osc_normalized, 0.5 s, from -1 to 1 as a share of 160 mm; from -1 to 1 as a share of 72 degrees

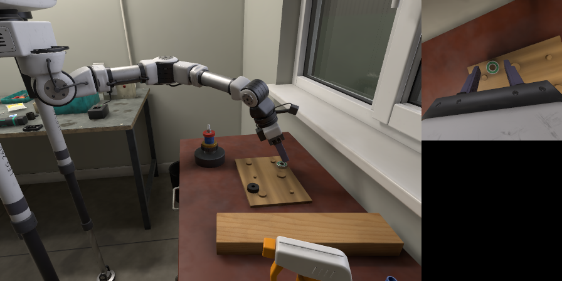R 925 -119 61, 44 -8 -89, -16 -99 1, 52. Base. Camera 616 -787 450, 10 90 -43, 99 -13 -3

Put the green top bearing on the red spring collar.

[0.008, 0.007, -0.141, 0.000, 0.000, 0.000, 0.05, 0.000, 0.000, 0.000]
